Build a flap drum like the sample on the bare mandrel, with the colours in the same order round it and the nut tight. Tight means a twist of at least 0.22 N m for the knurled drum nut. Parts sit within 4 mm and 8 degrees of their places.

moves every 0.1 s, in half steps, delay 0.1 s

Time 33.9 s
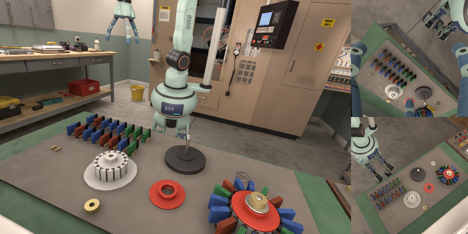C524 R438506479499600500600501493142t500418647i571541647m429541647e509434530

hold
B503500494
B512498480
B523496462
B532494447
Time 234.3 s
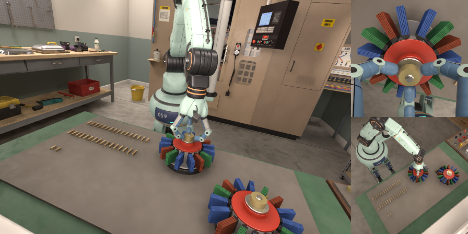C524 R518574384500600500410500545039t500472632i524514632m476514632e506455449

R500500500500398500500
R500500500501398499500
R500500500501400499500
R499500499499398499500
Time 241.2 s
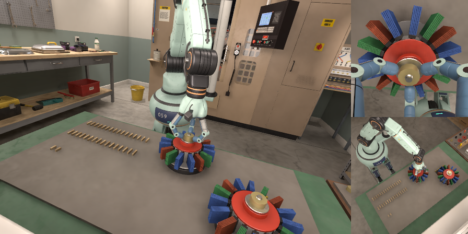C524 R518574384500600500419500558039t500472633i524513632m476514632e506455449

R500500500500412500500t500505500i496498500m504497500
R500500500500434500500
R500500500500460500500t500505500i496498500m504497500
R500500500500482500500t500501500i496498500m504498500
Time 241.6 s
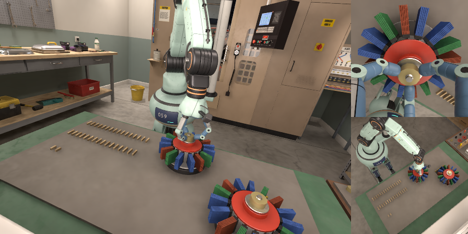C524 R518574384500600500401500512031t500476633i520512633m479512633e506455449

Rt500498499i498499500m501500500
Rt500506496i491494494m510495494
Rt500514491i482489486m519490486
R500500500500508500500t500517490i479488483m522488483
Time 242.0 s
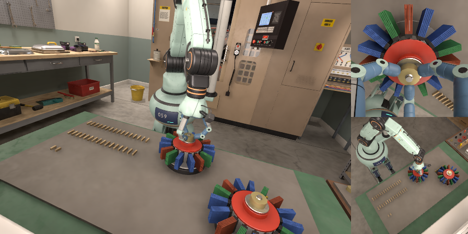C524 R518574384500600500400500510029t500477632i519511632m481511632e506455449

R500498500500544500500i479488483m522488483
R500498500500578500500t500517489i477487481m522487482
R500498497500570500500t500514491i478491484m518487485
R500498497500542500500t500516489i475490481m519485483
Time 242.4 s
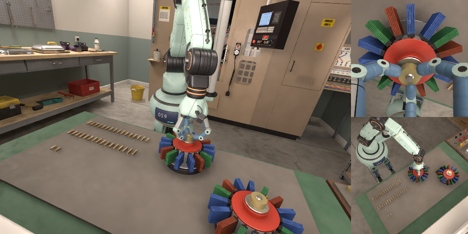C524 R518574384500600500411500545027t500478632i521508632m484512631e506455449

R500498497500520500500t500517489i473490480m520484482
R500498497500508500500i473491480m519483482
hold
Rt500517488
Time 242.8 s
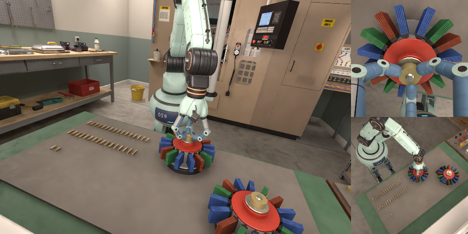C524 R519574384500600500417500556027t500478632i521508632m484513632e506455449

R500498497500508500500
R500498497500530500500i472492479m518482481
R499498496500552500500
R497498497500550500500
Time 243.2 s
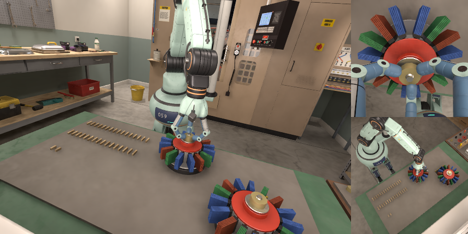C524 R519574384500600500425500566027t500478632i521508632m484513632e506455449

R497498497500538500500
R499498499500522500500i471494479m518480481
hold
Ri470496479m517478481
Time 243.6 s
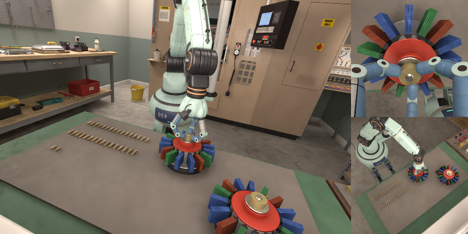C524 R519574384500600500440500580028t500478632i522507632m485515632e506455449

hold
Rt500513491i475494483m516483485
Rt500505497i491498496m505494496
Rt500499500i501500500m499500500
Rt500497500i503502500m497502500
Rt500495500i505503500m495502500
Rt500489502i509509502m488503502
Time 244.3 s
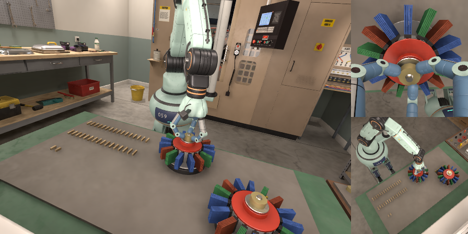C524 R518574384500600500441500581032t500475632i523507632m483516632e506455449

Rt500491502i506508502m488502502
Rt500495501i503506501m492500501
Ri500503500m497499500
Rm499499500
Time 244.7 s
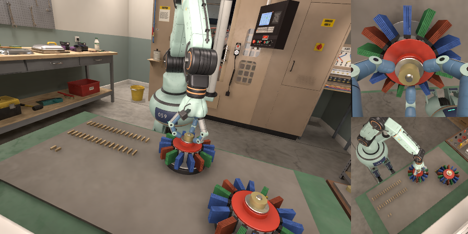C524 R518574384500600500442500581050t500466634i530515634m472518634e506455449

hold
hold
R500496500
R500480500
R500458500
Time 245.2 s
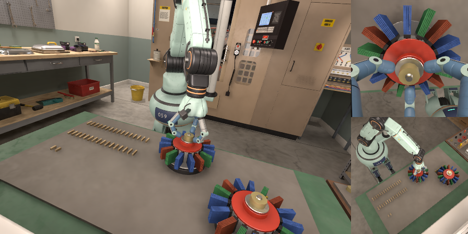C524 R518572384500600500442500581050t500467634i529516634m471517634e506455450

R503442506
R505436514
R512430536
R518426551
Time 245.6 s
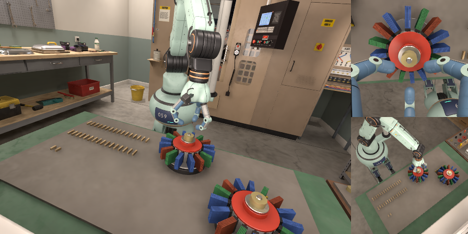C524 R519561386500600499442501581050t500467634i529516634m471517634e505450455

R518440549
R512458536
R506480519
hold
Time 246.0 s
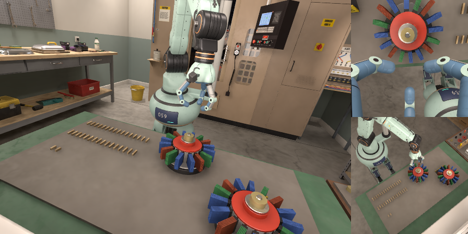C524 R522549396500600499442501581050t500467634i529516634m471517634e504443469

hold
hold
hold
hold
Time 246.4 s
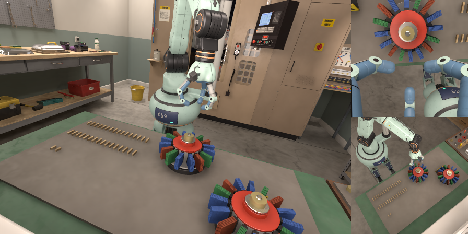C524 R523549396500600500442500581050t500467634i529516634m471517634e504443469

hold
hold
hold
hold
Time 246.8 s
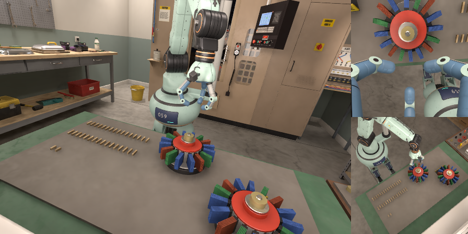C524 R523549396500600500442500581050t500467634i529516634m471517634e504443469

hold
hold
hold
hold
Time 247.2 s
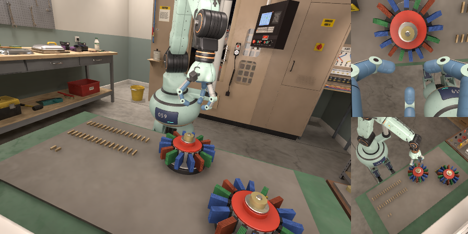C524 R523549396500600500442500581050t500467634i529516634m471517634e504443469

done
